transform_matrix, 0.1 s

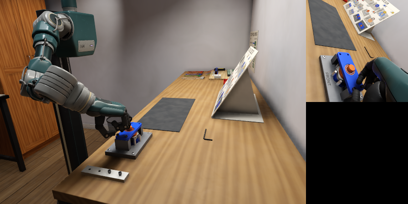R 540 -445 60, 11 14 -98, 65 74 18, 4, tips 17 33 106, 18 61 108, 6 43 74, -10 40 66, -21 39 60. Base. Camera 832 -896 318, -35 89 -30, 94 35 -6
matrix: -0.753 0.649 0.110 0.540 0.658 0.740 0.138 -0.445 0.008 0.177 -0.984 0.060; gripper: 0.004; thumb: 0.017 0.033 0.106; index: 0.018 0.061 0.108; middle: 0.006 0.043 0.074; ring: -0.010 0.040 0.066; little: -0.021 0.039 0.060
base: 0.000 0.000 0.000

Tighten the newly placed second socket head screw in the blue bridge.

matrix: -0.753 0.649 0.110 0.540 0.659 0.740 0.138 -0.445 0.009 0.176 -0.984 0.056; thumb: 0.017 0.033 0.107; little: -0.021 0.039 0.059
